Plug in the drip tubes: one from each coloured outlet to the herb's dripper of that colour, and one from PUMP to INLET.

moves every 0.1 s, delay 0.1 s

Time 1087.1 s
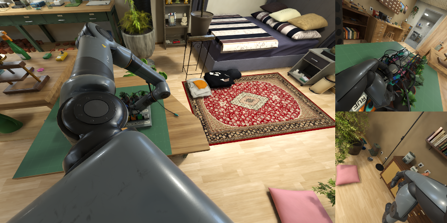C555 R621587235500600500557500418028t517516608i527577609m506544575r487540567e603515172 L447640363430551550548481586000t515463607i525443610m506455563r486457557e445546345 E543554

hold
L500503501
L501505501
L501505500
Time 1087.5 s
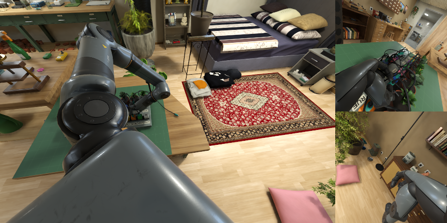C555 R621587235500600500557500418028t517516608i527577609m506544575r487540567e603515172 L446641363430551550548481586000t515463607i525443610m506455563r486457557e445547345 E543554

L501505500
L501506500
L501506500
hold
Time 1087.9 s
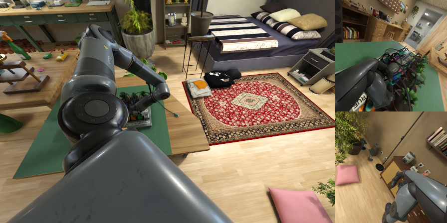C555 R621587235500600500557500418028t517516608i527577609m506544575r487540567e603515172 L446642364430551550548481586000t516463607i525443610m506455563r486457557e446547345 E543554

hold
hold
L501504500t504486493i499515490
L502504499t503488495i499513492
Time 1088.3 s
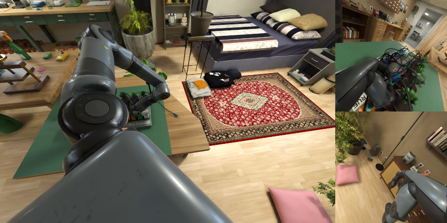C555 R621587235500600500557500418028t517516608i527577609m506544575r487540567e603515172 L446642363430551550548481586000t516464607i525443610m506455563r486457557e446547345 E543554

Lt503489496i499512493
L503504499t503490496i499511493
L503504499i499510494
L503505499t502491496
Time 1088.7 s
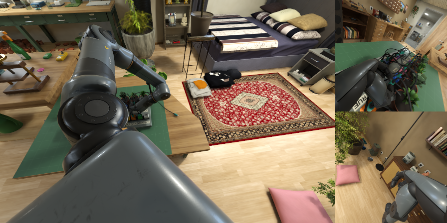C555 R621587235500600500557500418028t517516608i527577609m506544575r487540567e604515172 L447642363430551550548481586000t517464607i525443610m506455563r486457557e446548345 E543554

hold
hold
Lt501491496i499509494
hold
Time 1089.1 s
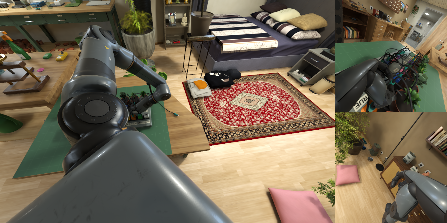C555 R621587235500600500557500418028t517516608i527577609m506544575r487540567e604515172 L447642363430551550548481586000t517464608i525443610m506455563r486457557e446548345 E543554

hold
hold
L502501500t501490496i499511494m500500501
L502500501t502484492i499515490
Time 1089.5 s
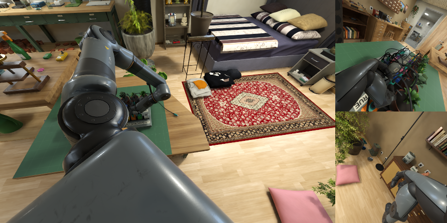C555 R621587235500600500557500418028t517516608i527577609m506544575r487540567e604515172 L447642363431552550548481586000t517464608i525443610m506455563r486457557e446548345 E543554

L501499501t503483491i499517489
L501498501
L502499502t504483491
Li499517488
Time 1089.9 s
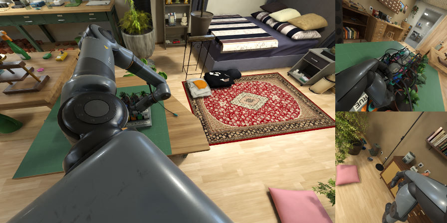C555 R621587235500600500557500418028t517516608i527577609m506544575r487540567e604515172 L448641363430551550548481586000t515463607i525443610m506455564r486457557e446547345 E543554

L501502501
L501504501
L501505501
L501506501
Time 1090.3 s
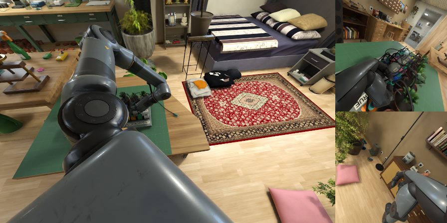C555 R621587235500600500557500418028t517516608i527577609m506544575r487540567e603515172 L448642363430551550548481586000t515463607i525443610m506455564r486457557e446548346 E543554

Le507502502
hold
hold
hold
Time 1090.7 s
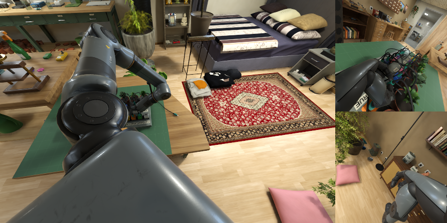C555 R621586235500600500557500418028t517516608i527577609m506544575r487540567e603515172 L448642363430551550548481586000t516463607i525443610m506455564r486457557e447547346 E543554

hold
L500503501
L500500501
L500499501
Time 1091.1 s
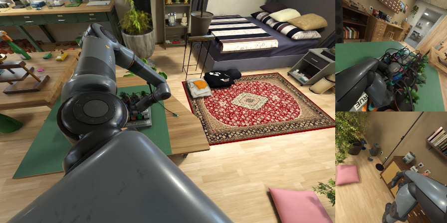C555 R621586235500600500557500418028t517516608i527577609m506544575r487540567e603515172 L448641363431552550548481586000t515463607i525443610m506455564r486457557e447546345 E543554

L500498501501500501500
L500499501503499502500
L500501501504498503500
L500502500505498504500
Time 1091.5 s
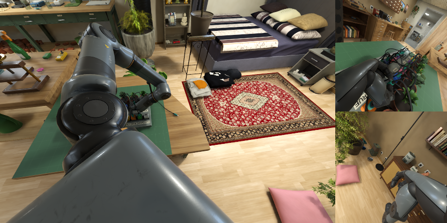C555 R621586235500600500557500418028t517516608i527577609m506544575r487540567e603515172 L447641363429549551547479586000t515463607i525443610m506455564r486457557e447547345 E543554

L500503500505498504500
L500503501505498504500
L500503501504498503500
L500503501503499502500
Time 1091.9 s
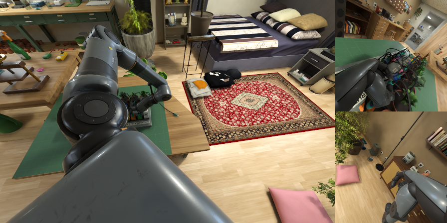C555 R621586235500600500557500418028t517516608i527577609m506544575r487540567e603515172 L447641363426542552546475585000t515463607i525443610m506455564r486457557e449548346 E543554

hold
hold
L500502502
L500501503
L499501503
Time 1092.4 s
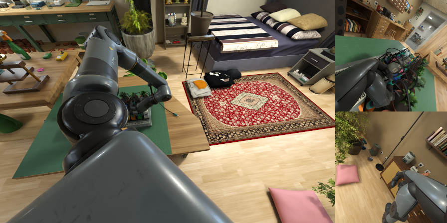C555 R621586235500600500557500418028t517516608i527577609m506544575r487540567e603515172 L447641363426541553546474585000t515463607i525443610m506455564r486457557e449548346 E543554

L499502503
L500504503
L500505502
L500505501
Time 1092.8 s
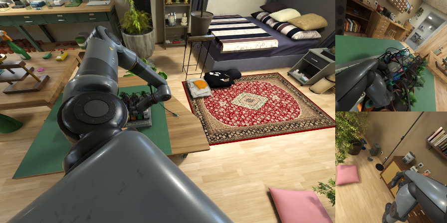C555 R621586235500600500557500418028t517516608i527577609m506544575r487540567e603515172 L447641364426541553546474585000t515463607i525443610m506455564r486457557e449549346 E543554

L500506501
L500507501
L500508501
hold
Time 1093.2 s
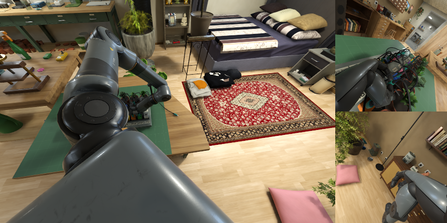C555 R621586235500600500557501418028t517516608i527577609m506544575r487540567e603515173 L447642364426541553546474585000t516463607i525443610m506455564r486457557e449549347 E543554

hold
L500504502
L500502502
L501502503
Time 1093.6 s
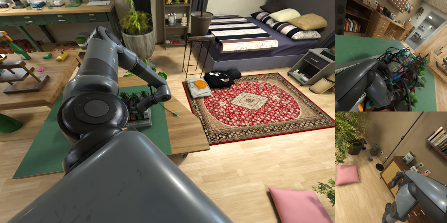C555 R621586235500600500557500418028t517516608i527577609m506544575r487540567e603515172 L447642364426542553546474585000t516463607i525443610m506455564r486457557e449549346 E543554

hold
L502502502
L502503503
L502504503
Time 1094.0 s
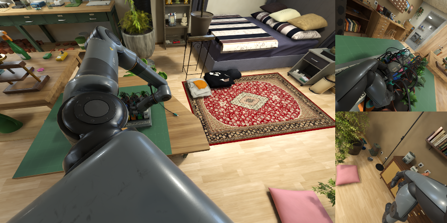C555 R621586235500600500557500418028t517516608i527577609m506544575r487540567e603515172 L447641364426541553546474585000t515463607i525443610m506455564r486457557e449549347 E543554

L502505502
L501506502
L501507502
hold
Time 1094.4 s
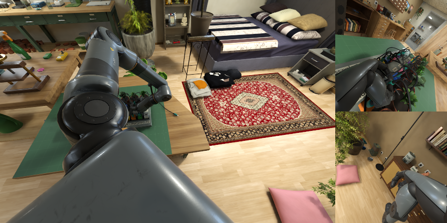C555 R621586235500600500557500418028t517516608i527577609m506544575r487540567e603515173 L447642364426541553546474585000t516463607i525443610m506455564r486457557e450549347 E543554

hold
L501506501t504483491
L502506501i498518487
L503507501t504482490
